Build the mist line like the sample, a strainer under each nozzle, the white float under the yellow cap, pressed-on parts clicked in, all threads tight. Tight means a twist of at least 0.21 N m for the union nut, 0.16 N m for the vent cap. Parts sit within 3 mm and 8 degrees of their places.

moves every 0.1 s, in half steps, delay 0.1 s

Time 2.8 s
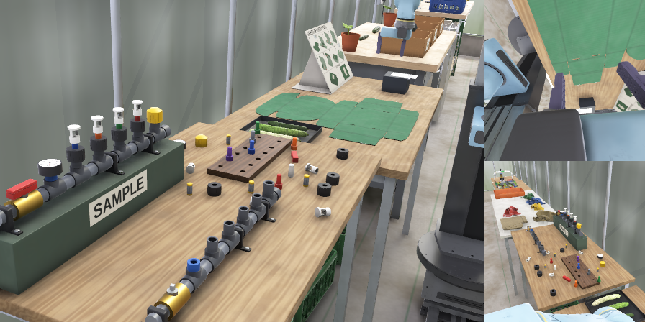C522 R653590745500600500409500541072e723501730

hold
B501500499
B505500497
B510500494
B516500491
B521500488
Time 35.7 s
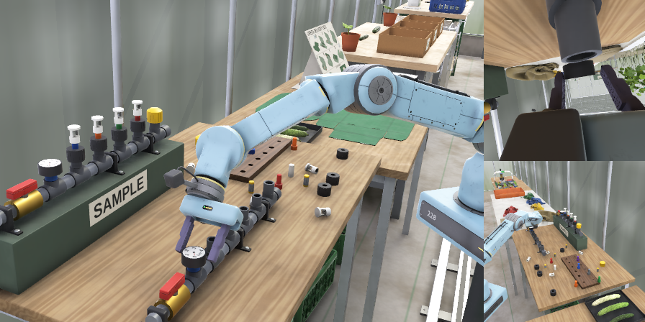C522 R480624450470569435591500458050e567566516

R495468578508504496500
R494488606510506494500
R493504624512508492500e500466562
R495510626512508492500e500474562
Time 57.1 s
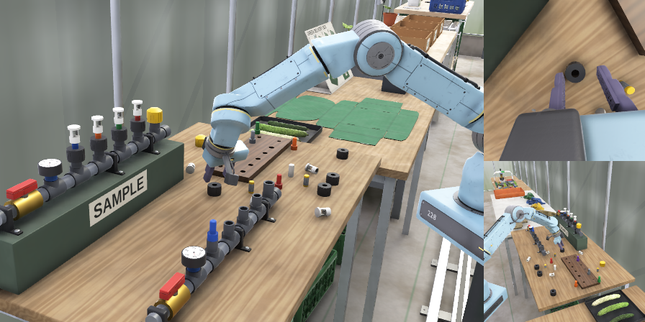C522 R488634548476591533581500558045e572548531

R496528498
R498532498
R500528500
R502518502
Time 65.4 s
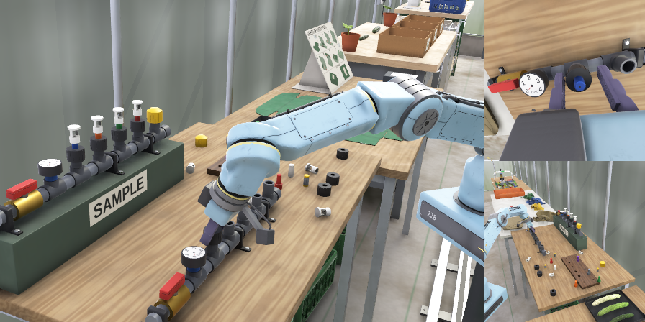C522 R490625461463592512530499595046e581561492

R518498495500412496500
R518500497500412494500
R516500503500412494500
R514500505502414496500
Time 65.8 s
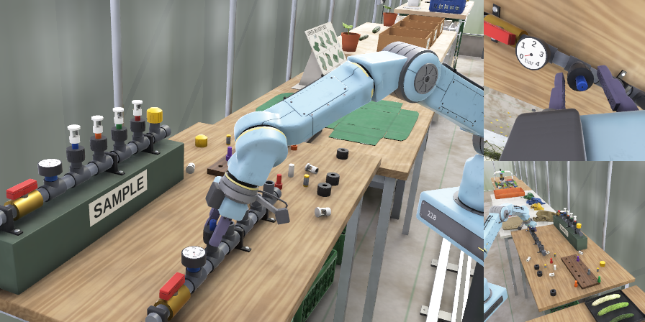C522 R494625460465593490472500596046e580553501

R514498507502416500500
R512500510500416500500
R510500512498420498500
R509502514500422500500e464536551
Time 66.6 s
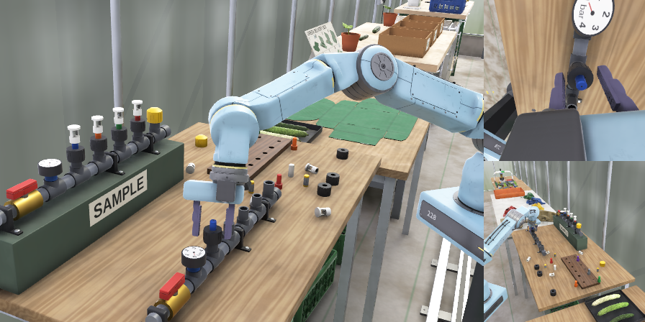C522 R498625464500594465400500499046e566564523

R496500508500440500500
R500502502500464500500
hold
hold
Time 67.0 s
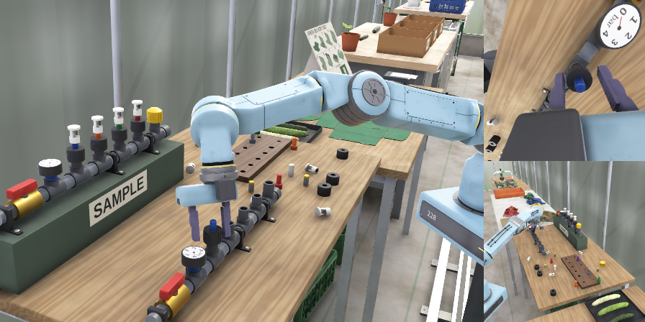C522 R498625465512594468406500465046e565572518

R500500500
hold
hold
hold
R496500498500500500481
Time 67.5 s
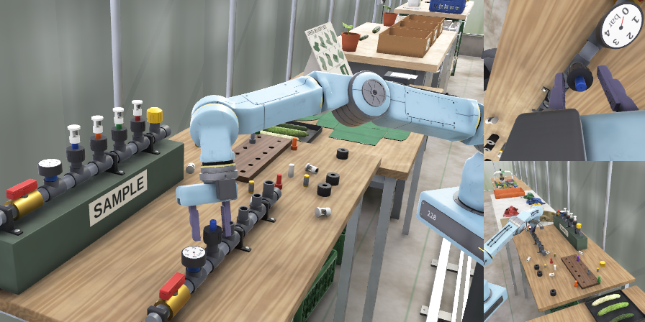C522 R498625466512594468407500464046e565572518

R492500496500504500500
R494500494500524500500
R498498494500544500500
R498498492500562500500e517432519
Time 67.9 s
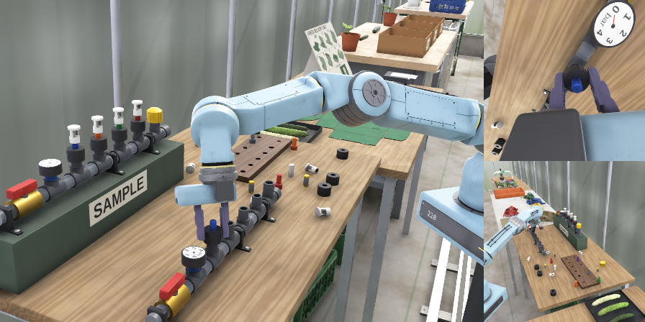C522 R497625465508594467403500476032e565572518

R498498488500576500500e528424497
R496498488500582500492e537428471
R494498490500582500500e538442458
R492498490502582500500
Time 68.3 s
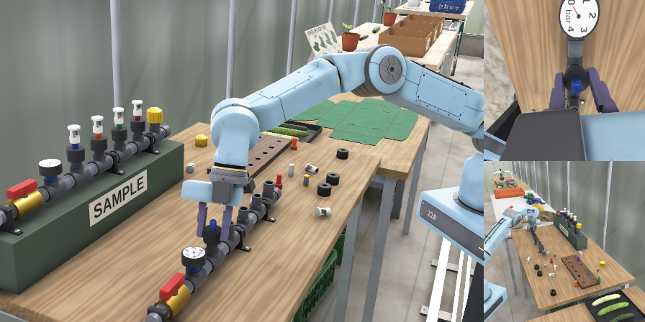C522 R496625463489594467405500532032e570558517

R492498492502584500500
R490498492500586500500
R488498494500588500500
R488500496500586500500
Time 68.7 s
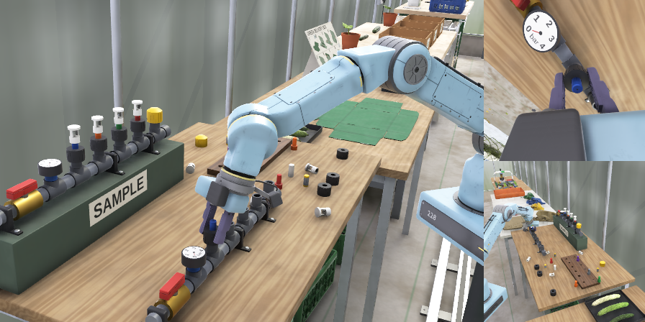C522 R494625461471594481444500583032e578551506

R488500498500586500500
R488500500500584498500
R488500502500584498500
R490498502500578500500
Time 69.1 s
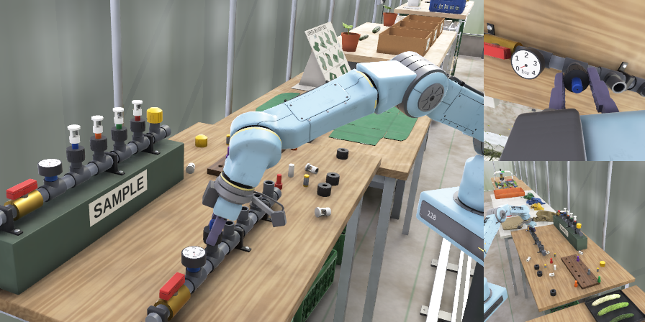C522 R491625461467594505514500599032e582561490

R490498502500568502500
R494498502500546502500
hold
R500498498500504500500
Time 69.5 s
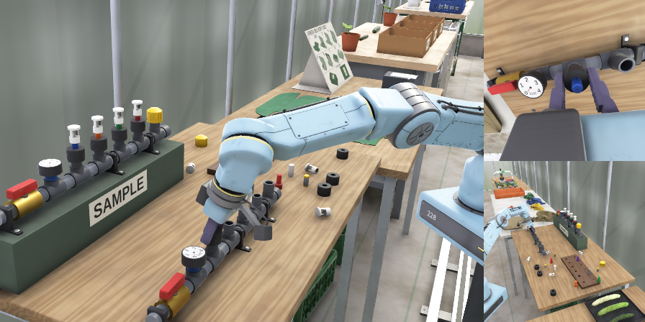C522 R490625462470594516547500588032e580571488

hold
hold
R500498498500498500514
hold
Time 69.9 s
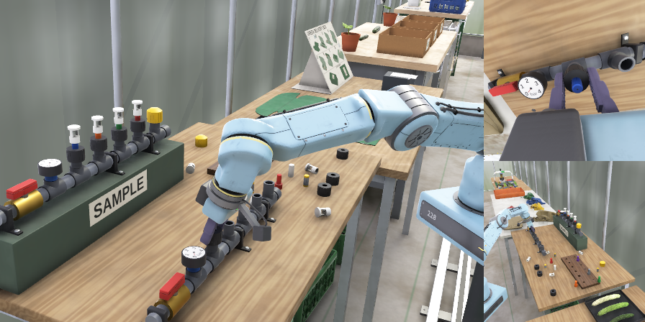C522 R490625462470594517548500588032e579573489

hold
hold
hold
R502502496500484500500
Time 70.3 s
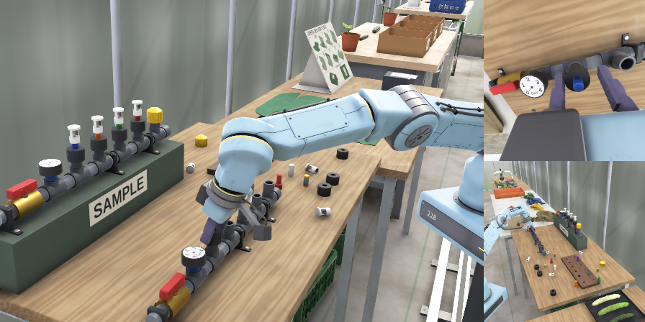C522 R490625462470594516547500588046e579573488

R502502492500460500500
R508498490500438500500
R512498494500424500500
R516498495500416500500
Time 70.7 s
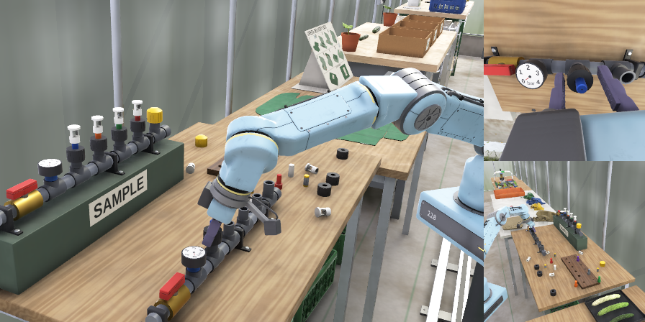C522 R491625460466594505514500599046e581565489

R516500499500414500500
R516500501500414500500
R516498505498414500500
R514498507498414500500
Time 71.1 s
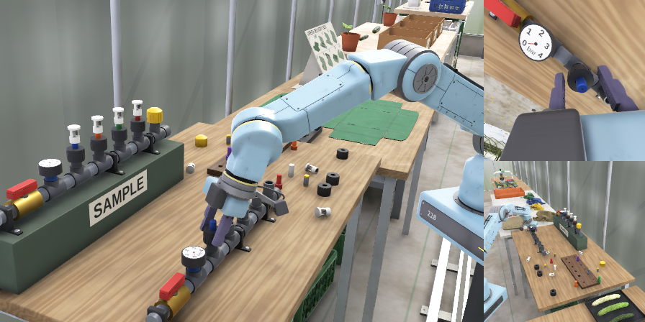C522 R495625460472594481444500583046e579551504

R512500510500414500500
R510500512500414500500
R509500514500418500500
R507500514500420500500
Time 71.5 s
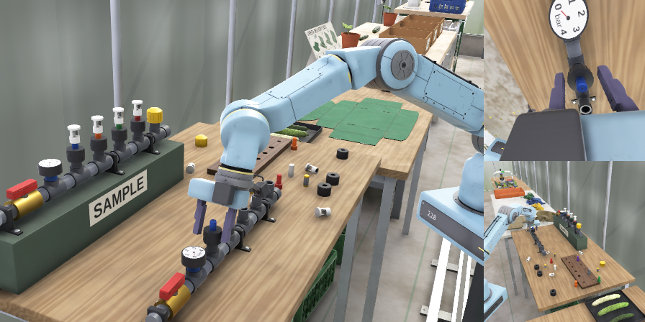C522 R498625462489594468405500532046e572554515

R505502514500420500500
R501502514498424500500
R498500512498432500500
R498500508500448500500
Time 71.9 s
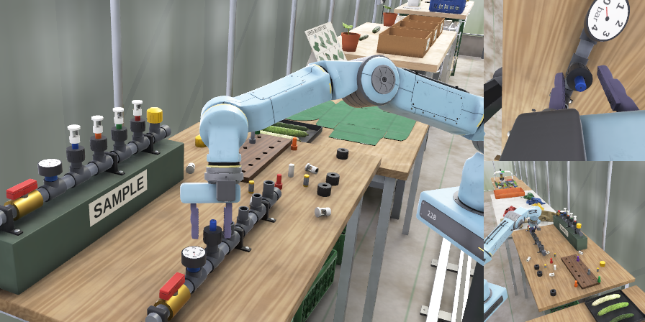C522 R498625465506594466402500482046e568563518

R498502504500472500500
hold
R500500500
hold
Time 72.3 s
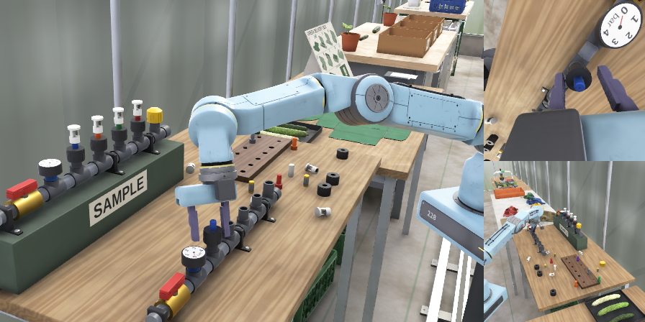C522 R498625466512594468407500464046e566572515

hold
hold
R498498500500500500481
R496498498500504500500
R496500494502526500500
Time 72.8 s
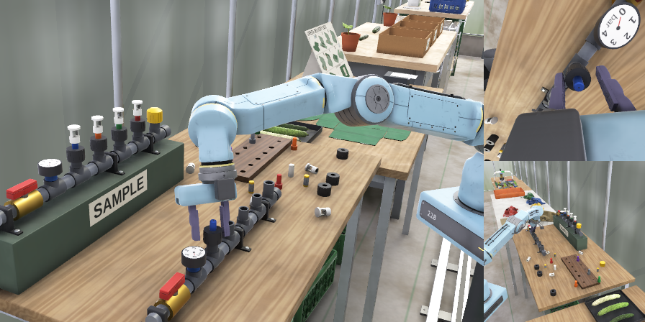C522 R497625466512594468406500465039e566572515

R500502490502550500500
R500502488500566500500e522428507
R498502488500578500500e530430487
R496502488500582500492e533442473
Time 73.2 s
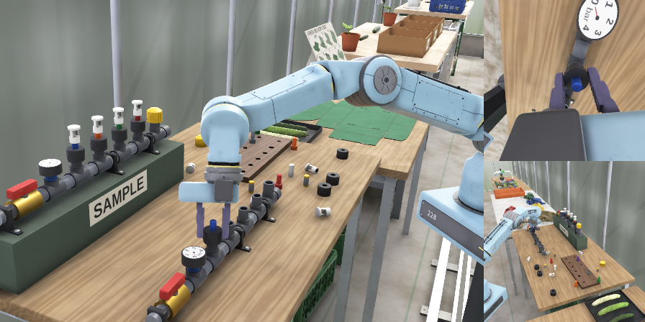C522 R497625464498594466400500504032e568563517

R494502488500586500500
R492502490500586498500
R490502492500584498500
R488502492502586498500
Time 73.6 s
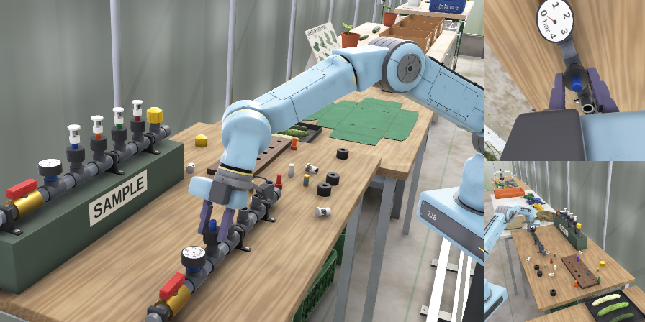C522 R495625462478594474423500564032e576552509

R488502494500586498500
R486502497500586500500
R486502501500586500500
R486502503500586500500
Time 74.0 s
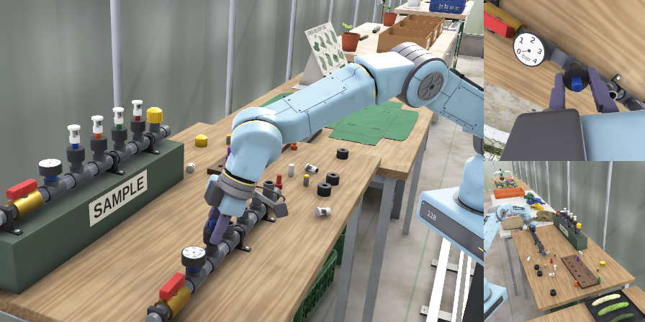C522 R493625461467594493478500598032e582554496

R486502505500584500500
R488502506500576500500
R490502506500564500500
R494502504500538500500
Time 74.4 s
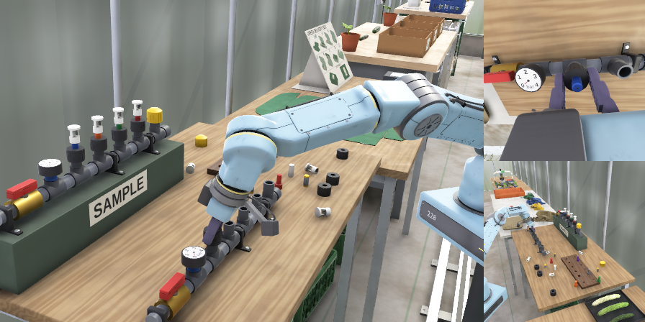C522 R490625462469594515542500591032e581570487

hold
R498502502
hold
R498502502500500500514
hold
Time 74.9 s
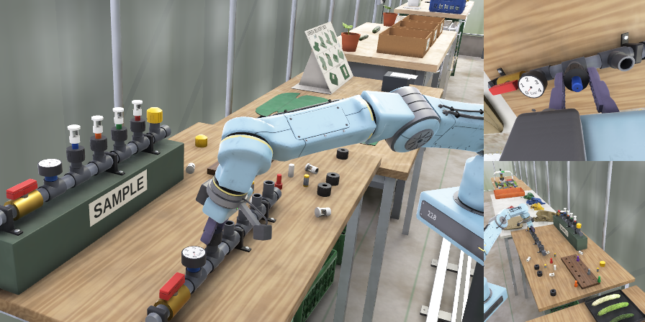C522 R490625462470594516547500588032e580573488

hold
hold
R500500500500498500500
R502500494500478500500
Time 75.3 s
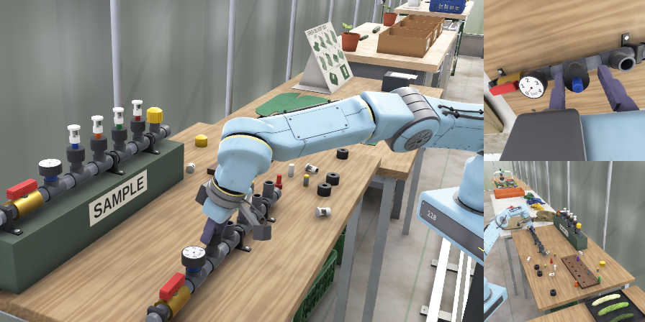C522 R490625462470594516547500588046e579573488

R506500488500452500500
R512498488500432500500
R514500491500420500500
R516500497500416500500
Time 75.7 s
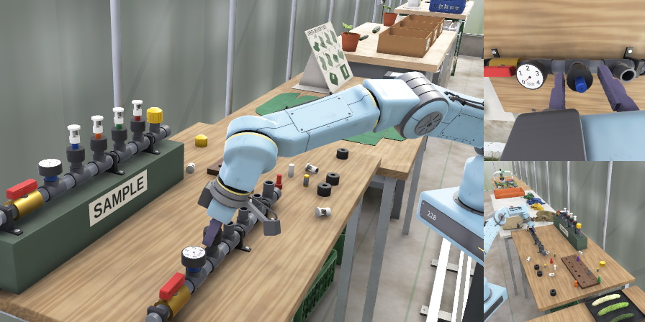C522 R491625460467594506517500599046e582564488

R516500499500414500500
R516498503500414500500
R514498505500416500500
R514498507498414500500
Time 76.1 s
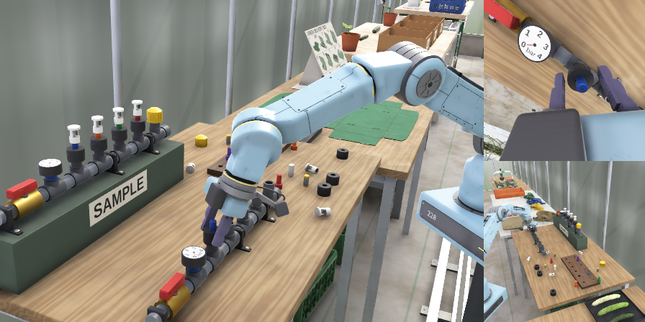C522 R495625460470594485454500589046e581553499

R512500510498412500500
R509500514500414500500
R509500514500414500500
R507500516500418500500
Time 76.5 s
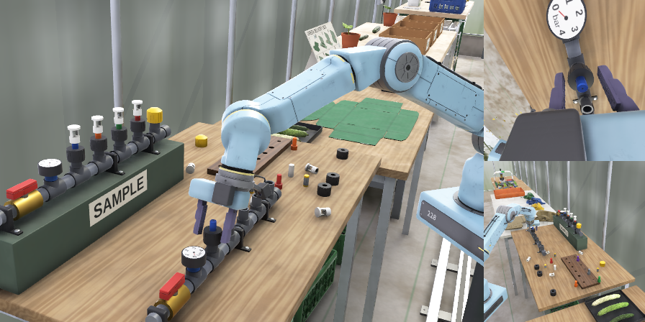C522 R497625462486594469409500542046e574553512

R503500516498420500500
R500502512498428500500
R496502510500436500500
R498500506500458500500
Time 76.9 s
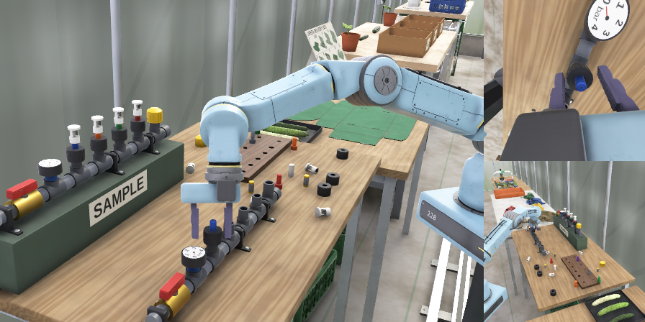C522 R498625465506594466401500483046e568564516

R500502502500482500500
hold
hold
hold
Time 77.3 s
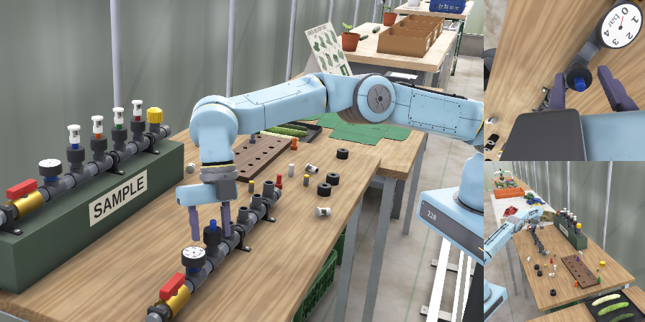C522 R498625466512594468407500465046e566571514

hold
R496500498500500500481
R494500496500504500500
R496500494500526500500
R498500492500550500500
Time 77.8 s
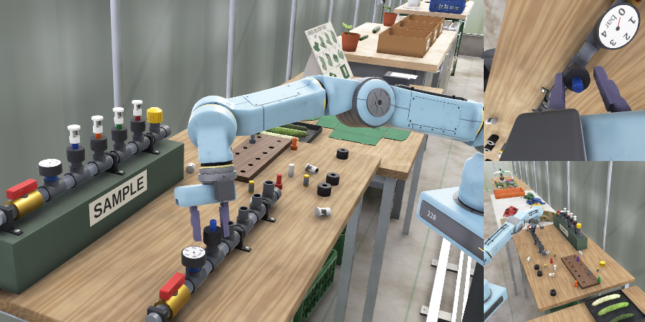C522 R497625465512594468406500466035e566573514

R498500490500568500500
R498500490500578500500e530428491
R496500490500582500492
R494500490500586500500
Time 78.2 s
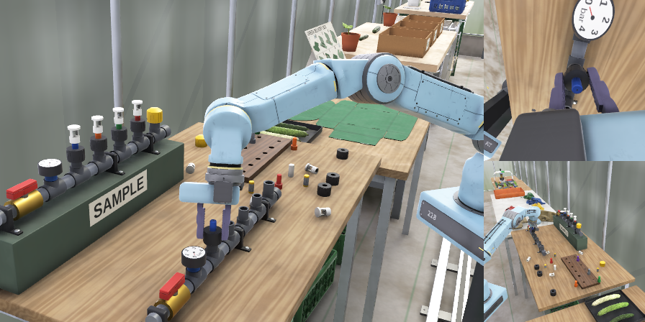C522 R497625463496594466401500512032e571559515

R492500492500586498500
R492500492502586498500
R490500494500586498500
R490500496500586498500
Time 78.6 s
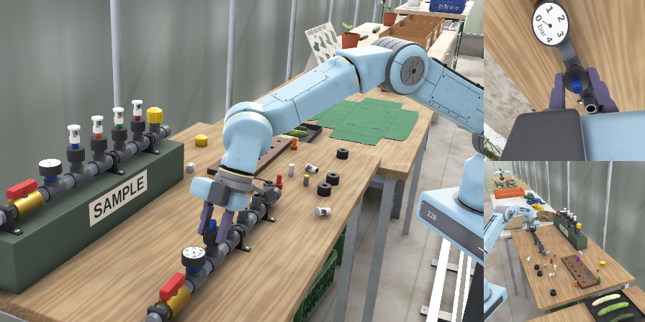C522 R495625461476594476429500570032e578552506

R490500498500586498500
R488500498500586500500
R488500500500586500500
R490500502500586500500
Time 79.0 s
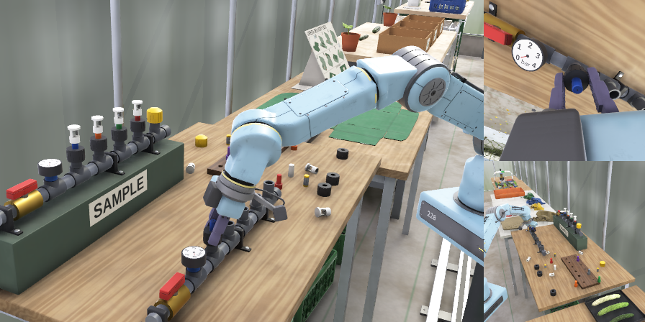C522 R492625461466594498494500600032e583560490

R492500504500576500500
R494500504500562500500
R496500502500538500500
hold
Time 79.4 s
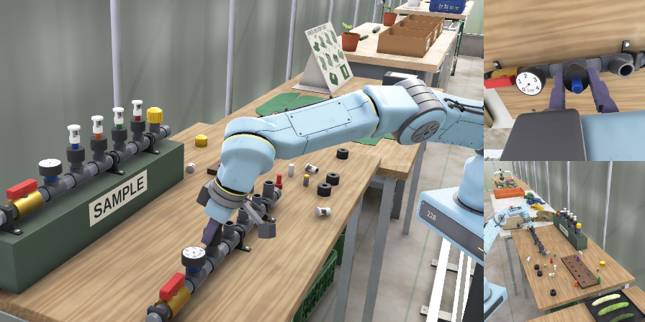C522 R490625462470594516545499589032e580573487

hold
hold
R502500498498500500514
hold
